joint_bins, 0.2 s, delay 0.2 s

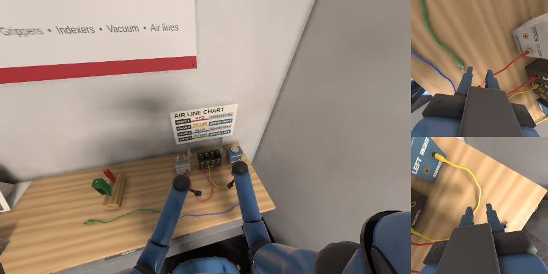R joints -2 6 103 -17 -93 41, 527 -264 983, 27 -28 -92, -67 -74 3, 32. L joints -24 2 108 -13 -97 79, 475 98 983, 29 12 -95, 82 -54 18, 32. Torso joints 817. Base. Camera 112 -7 1747, 72 -6 -69, -8 -100 0

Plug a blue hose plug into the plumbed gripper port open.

115 118 138 116 114 170 87 137 115 141 122 113 151 87 128 128 128 128
